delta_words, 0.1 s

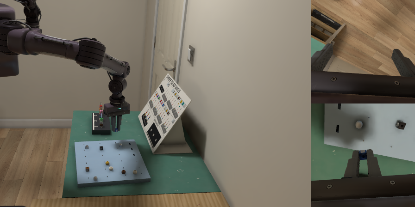R -126 671 1389, 0 100 0, -85 0 -53, 13. L -643 444 1841, 0 100 0, -61 0 79, 110. Base. Camera 764, 3 36 93, 100 -8 0

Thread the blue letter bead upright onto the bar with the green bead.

R left 28 up 20 away 47 cw 7 close 13 L right 0 tipaway 0 B500500500
